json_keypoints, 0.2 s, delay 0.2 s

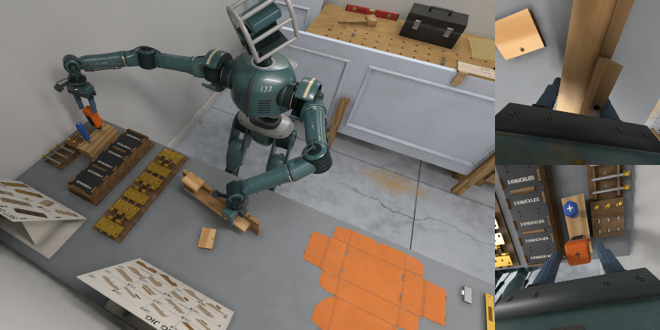R 418 -701 226, 20 2 -98, 10 -99 0, 66. L 512 135 62, 0 0 -100, -99 17 0, 58. Base. Camera 929 385 1067, -54 -26 -80, -46 89 2
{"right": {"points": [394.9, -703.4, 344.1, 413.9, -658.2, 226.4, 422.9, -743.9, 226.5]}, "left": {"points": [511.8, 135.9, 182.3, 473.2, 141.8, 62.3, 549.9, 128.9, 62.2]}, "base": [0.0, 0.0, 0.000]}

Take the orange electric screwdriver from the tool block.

{"right": {"points": [394.5, -703.4, 323.5, 413.6, -658.3, 205.8, 422.7, -743.9, 206.0]}, "left": {"points": [511.6, 135.8, 182.2, 492.9, 138.5, 62.2, 530.2, 132.3, 62.2]}}
